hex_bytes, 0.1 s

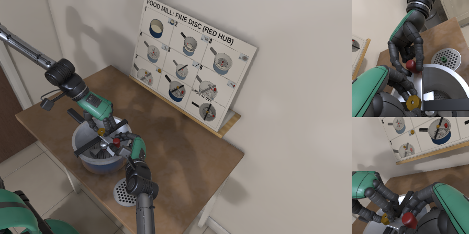R -126 653 474, -77 42 48, 53 0 85, 17, tips 16 30 124, 24 61 125, 7 62 126, -10 41 65, -21 39 59. L -183 655 519, 0 100 0, -96 0 27, 19, tips 16 -31 123, 23 -66 125, 5 -65 125, -10 -42 57, -22 -41 52. Base. Camera 804, 7 74 67, 100 -10 0

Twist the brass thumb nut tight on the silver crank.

800800800800800800DA28008008008008008008008008008008008008008008007FA8038098027FB9A7F3D800800800800800800800800800800800800800800800800800800
